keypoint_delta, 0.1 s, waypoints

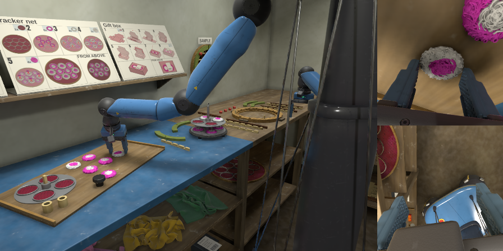R 597 376 1359, 0 100 0, 91 0 -43, 94. L -314 443 1078, 1 94 34, -100 0 2, 55. Base. Camera 1233, 0 30 95, 100 1 0

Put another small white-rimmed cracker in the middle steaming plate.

R499500501502501498503499499 L500500500505501499496500500 B500500500
